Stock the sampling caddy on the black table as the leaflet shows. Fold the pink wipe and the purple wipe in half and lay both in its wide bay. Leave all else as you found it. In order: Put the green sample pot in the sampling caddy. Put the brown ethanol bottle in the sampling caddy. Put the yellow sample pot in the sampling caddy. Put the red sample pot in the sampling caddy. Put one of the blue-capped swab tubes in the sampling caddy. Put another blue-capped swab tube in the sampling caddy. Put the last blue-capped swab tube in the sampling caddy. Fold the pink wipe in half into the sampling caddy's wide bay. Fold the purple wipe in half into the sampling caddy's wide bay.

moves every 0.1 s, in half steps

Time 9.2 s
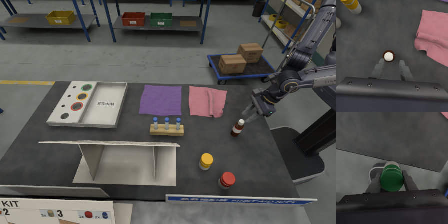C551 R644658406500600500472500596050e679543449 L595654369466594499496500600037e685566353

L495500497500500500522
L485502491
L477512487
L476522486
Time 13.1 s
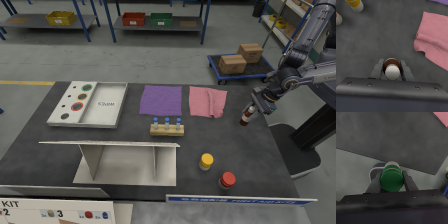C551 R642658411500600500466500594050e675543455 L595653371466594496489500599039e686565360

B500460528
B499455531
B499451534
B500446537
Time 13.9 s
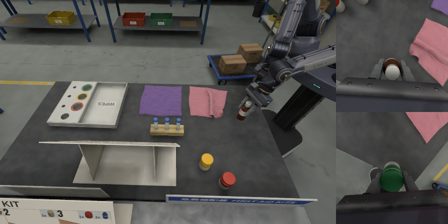C551 R631658427500600500447500585050e654543477 L594653378467594489469500595039e685565387

B500429549
B500427550
B500427550
B501426552
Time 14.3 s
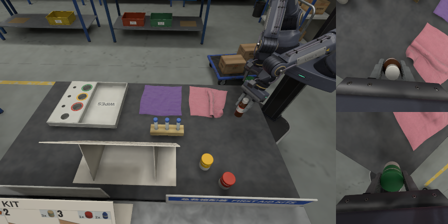C551 R621658438500600500434500575050e637543490 L593653384470594484454500589039e681565406

B501424553
B500425551
B500425552
B501426551
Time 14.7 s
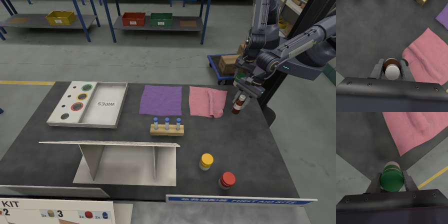C551 R610658447500600500423500564050e618543500 L590653389473594479440500580039e674565424

B501428550
B500430548
B500434546
B500435545
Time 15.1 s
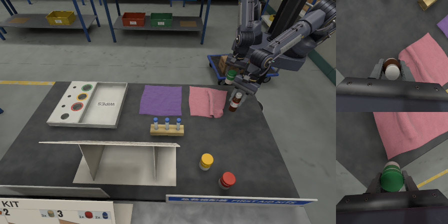C551 R599658453500600500415500552050e598543507 L587653392476594476430500571039e665565440

B500439542
B500444539
B500448536
B499452533
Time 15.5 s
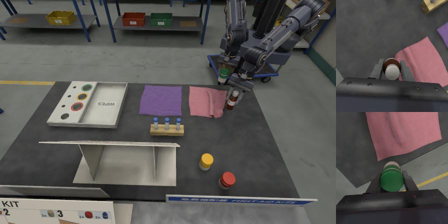C551 R589658456500600500409500542050e581543510 L584653395479594473422500562039e656565452

B499457529
B499462526
B499468522
B499473519
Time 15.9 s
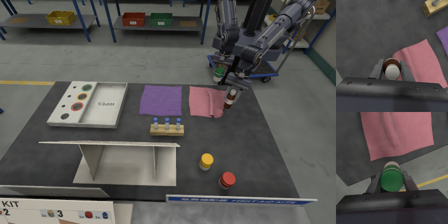C551 R582658459500600500406500535050e570543512 L582653397481594472418500557039e649565459

B500478515
B500484511
B500491507
B500496503
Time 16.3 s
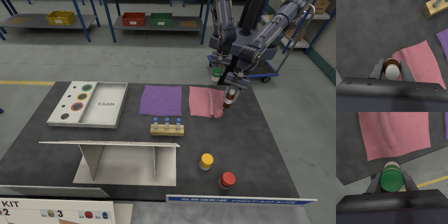C551 R579658459500600500405500533050e565543512 L581653398482594471416500554039e646565462

B501497500
B503493499
B506487500
B508482501
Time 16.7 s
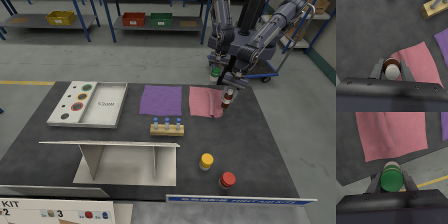C551 R576658459500600500405500533050e562543512 L578653397481594471416500554039e643565462

B510478500
B512473500
B514468500
B516464500
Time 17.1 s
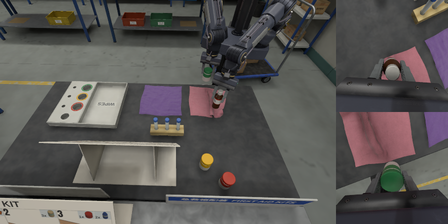C551 R562658459500600500405500533050e550543512 L564653397482594471416500554039e631565462

B518460500
B520455500
B521452500
B523449500
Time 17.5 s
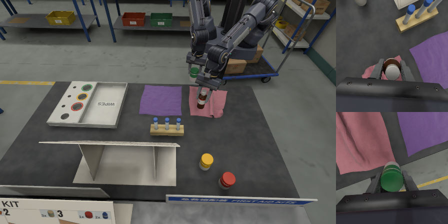C551 R541658458500600500405500533050e529543511 L543653397482594471416500554039e610565461

B525446500
B526442500
B527440500
B528437500
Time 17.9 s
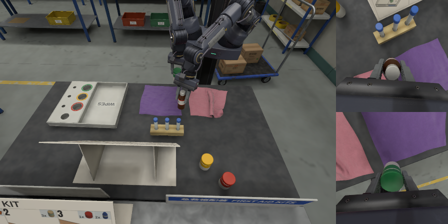C551 R514658457500600500405500533050e503543510 L516653396481594471416500554039e584565461

B529435500
B529434500
B531431501
B530433500
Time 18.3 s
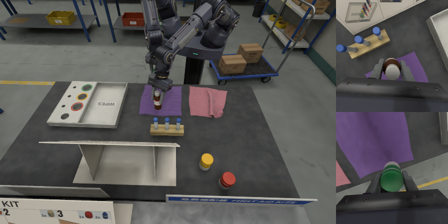C551 R482658456500600500405500532050e472543510 L484653395482594471416500554039e553565460

B531431500
B531432500
B532430501
B531431500
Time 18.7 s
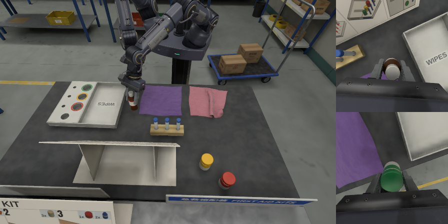C551 R450658455500600500405500532050e439543508 L452653394482594471416500554039e520565459

B529433500
B529434500
B529435500
B528438500
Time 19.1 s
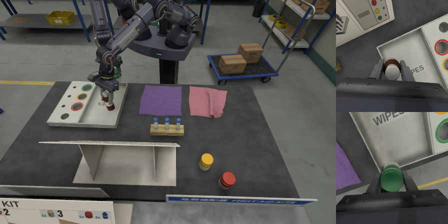C551 R419658455500600500405500532050e408543508 L421653393482594471416500554039e490565458

B528439500
B525443500
B524445500
B523449500
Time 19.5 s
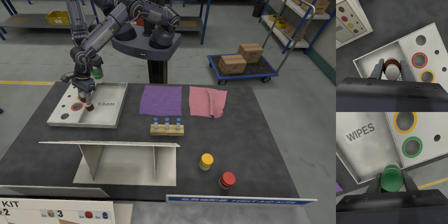C551 R392658454500600500405500532050e381543507 L394653393482594471416500554039e462565458

B522453500
B520456500
B518460500
B515465500
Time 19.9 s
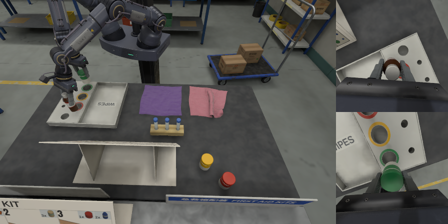C551 R372658453500600500405500532050e360543506 L374653392482594471416500554039e441565457

B514469500
B512474500
B510479500
B507484501
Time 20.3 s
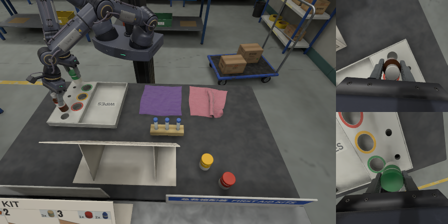C551 R361658453500600500405500532050e347543506 L363653392482594471416500554039e428565456

B505488500
B503493500
hold
hold
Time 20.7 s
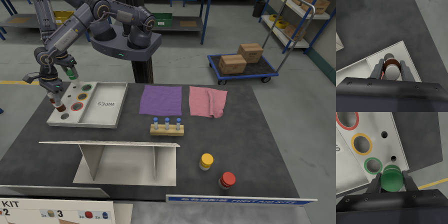C551 R358658453500600500405500532050e344543506 L360653392482594471416500554039e425565456

hold
hold
hold
L501498492
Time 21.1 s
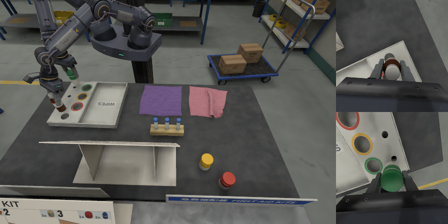C551 R358658453500600500405500532050e344543506 L360653392482594471416500554039e425565456

L499500483
L500514480500498500500
L499526486
L501528494
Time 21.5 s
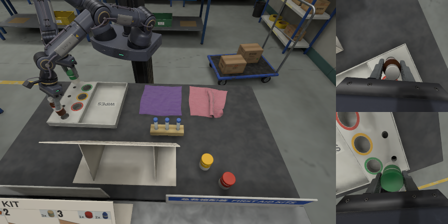C551 R358658453500600500405500532050e344543506 L360657387482594471415500553039e424570454

L502518499
L501508502
hold
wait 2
L502500503
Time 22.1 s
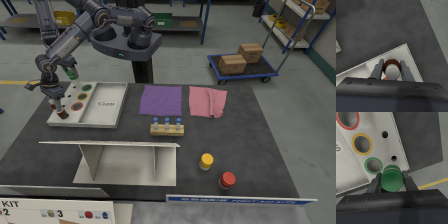C551 R358658453500600500405500532050e344543506 L360659387482594471415500553039e423572454

L504506505
L504520502
L504528502
L501520502
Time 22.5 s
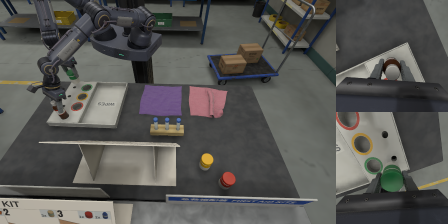C551 R358658453500600500405500532050e344543506 L360663388482594471415500553039e423574453

hold
hold
hold
L502512503
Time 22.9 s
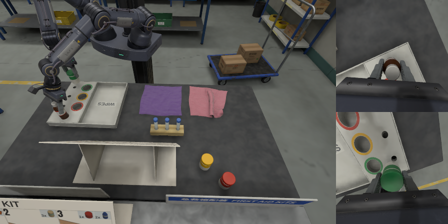C551 R358658453500600500405500532050e344543506 L360664388482594471415500553039e422575453

L502528503
L501532502
L500522500500500500518
L501508502
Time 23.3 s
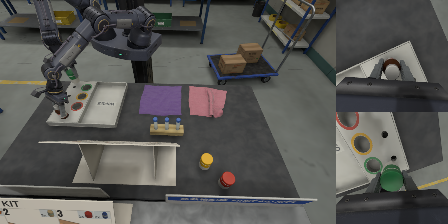C551 R358658453500600500405500532050e344543506 L360670387482594471415500553039e421578453

hold
L502500503
hold
hold
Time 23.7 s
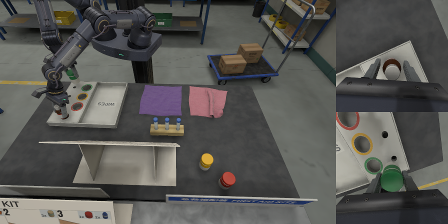C551 R358658453500600500405500532050e344543506 L360670388482594471415500553057e421579453

R504498502 L502496503
R513496497 L502486503
R528494491500498500500 L501472502
R550492483 L501446502
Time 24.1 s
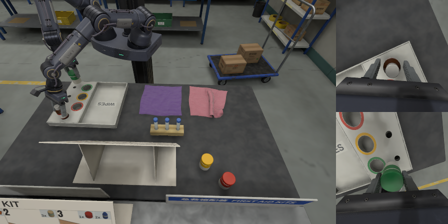C551 R362658451500600500405500532050e345543505 L360667388482594471415500553057e422577453

R567492478500496500500 L501424502
R562502479 L501418502
R546516484 L501428502
R527524492500498500500 L501446502
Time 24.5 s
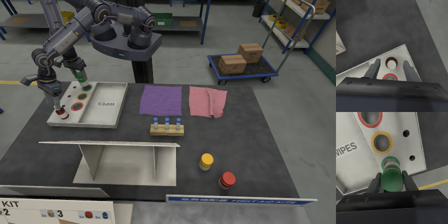C551 R374660447500600500405500530050e352545500 L360651388482594471415500553057e424569455

R510522497 L501466502
R501512502 L500486503
hold
R500498503
hold
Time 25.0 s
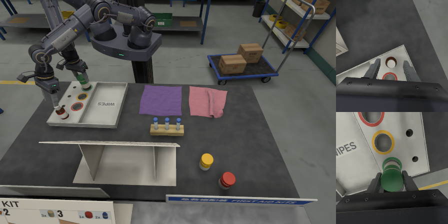C551 R374662447500600500404500529050e353547497 L360648388482594471415500553057e425567456

hold
R501502502
R500508500
R498520501
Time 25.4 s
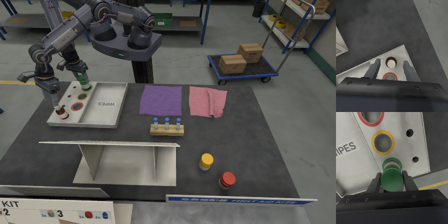C551 R374664447500600500404500529050e353548497 L360648388482594471415500553057e425567456

R500526503
R501520502
hold
hold
hold
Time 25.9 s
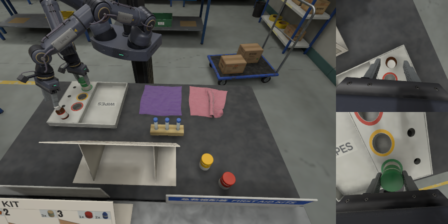C551 R374667447500600500404500529050e353550495 L360648388482594471415500553057e425567456

R501512502
R501528502
R500530503
R500524503500500500519
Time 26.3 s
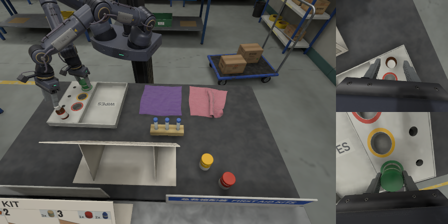C551 R374672447500600500404500529050e354553493 L360648388482594471415500553057e425567456

hold
R501502502
R501500502
hold
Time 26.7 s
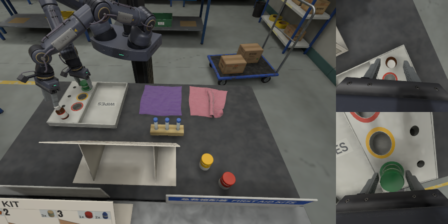C551 R374674447500600500404500529069e354554492 L360648388482594471415500553057e425567456

hold
R501496502 L504498502498500501514
R501484502 L514498502500500500500
R501468502 L531498501502498499500
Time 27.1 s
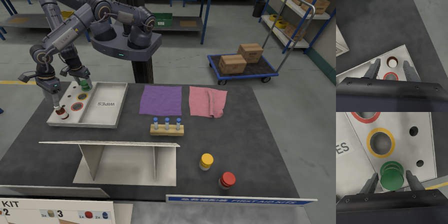C551 R374671447500600500404500529069e354553492 L362648387482594471415500553064e425566456

R502446503 L558498503503496498500
R501434502 L582498504506496498500
R501442502 L599498503506496498500
R501462502 L606500503508494497500
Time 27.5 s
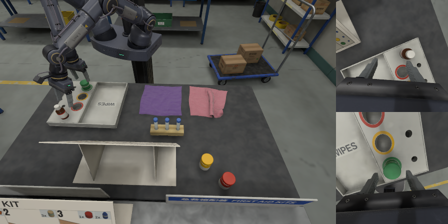C551 R374660447500600500404500529069e353546498 L380648388485595474414500550071e435559455

R501482502 L609500503506494495500
L608500504506494495500
R500498503 L609498503508494497500
L606498503508494497500
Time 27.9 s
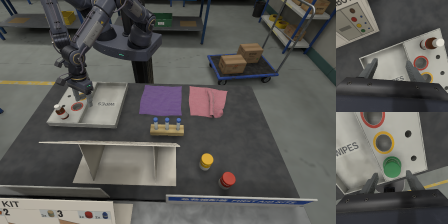C551 R374658447500600500404500529069e353545499 L403648387488597478411500546071e448552454

L609498503508494497500
L606498503508494497500
L609498503508494494500
L606498503506494495500
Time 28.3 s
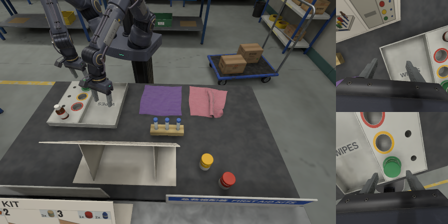C551 R374658447500600500404500529069e353545499 L426648388492598483410500543071e461548455

L605500504508494497500
L606500503508494497500
L606498503508494497500
L605498504508494497500
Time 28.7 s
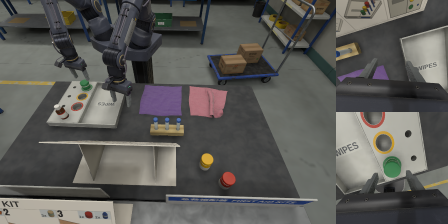C551 R374659447500600500404500529069e353545499 L449648387495599488408500538071e472546456

L608498504508494497500
L605498504508494497500
L608498504508494497500
L606498503508494497500
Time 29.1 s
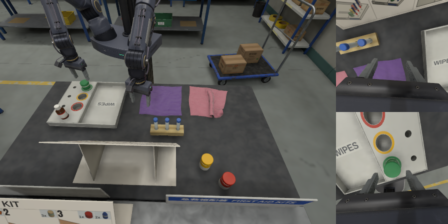C551 R374659447500600500404500529069e353545499 L472649388497600494406500534071e482547457

L604498502506494498500
L605498504506494498500
L595498504505494496500
L577498503505496496500
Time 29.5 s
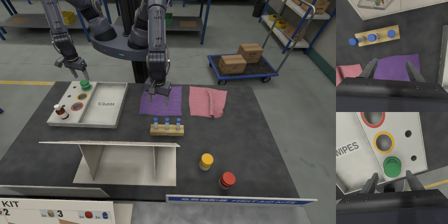C551 R374658447500600500404500529069e353545499 L493649388499600498405500530071e490550457

L551498503503498498500
L532498502502498499500
L514498504502498499500
hold
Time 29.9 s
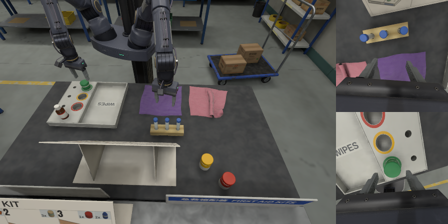C551 R374659447500600500404500529069e353545499 L499649388500600500404500529071e493552457

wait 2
L498498501
hold
R497500502
hold
